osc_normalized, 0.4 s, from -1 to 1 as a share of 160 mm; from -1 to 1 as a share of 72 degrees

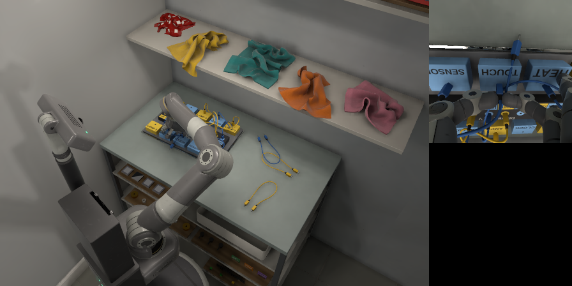R 519 321 62, 27 15 -95, -27 96 7, 4, tips 0 -16 157, 30 99 175, 0 12 159, -30 100 174. Base. Camera -233 -691 1381, 46 48 -74, 73 -69 0

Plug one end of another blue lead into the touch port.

[-0.012, -0.005, 0.083, 0.000, 0.000, 0.000, 1.00, 0.000, 0.000, 0.000, 0.000, 0.000, 0.000, 0.000, 0.000, 0.000, 0.000, -0.024, 0.013, 0.000, 0.000, 0.000]
